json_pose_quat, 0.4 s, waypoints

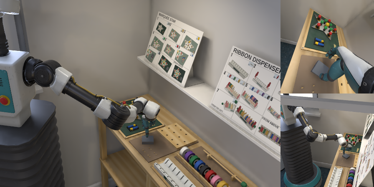R 355 -555 71, -4 -2 -100, 96 27 -5, 66, tips 15 6 124, 24 87 125, 6 87 126, -10 40 66, -22 40 58. Base. Camera -1136 -769 1160, 86 14 -49, 17 -98 1
{"arm": {"position": [0.355, -0.555, 0.071], "rotation": [0.012, -0.602, -0.798, 0.022], "gripper": 0.066, "thumb": [0.015, 0.006, 0.124], "index": [0.024, 0.087, 0.125], "middle": [0.006, 0.087, 0.126], "ring": [-0.010, 0.040, 0.066], "little": [-0.022, 0.040, 0.058]}, "base": [0.000, 0.000, 0.000]}

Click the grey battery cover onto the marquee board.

{"arm": {"position": [0.345, -0.566, 0.057], "rotation": [-0.002, -0.633, -0.774, 0.003], "thumb": [0.016, 0.006, 0.124], "middle": [0.006, 0.088, 0.126], "ring": [-0.010, 0.041, 0.066], "little": [-0.022, 0.039, 0.059]}}
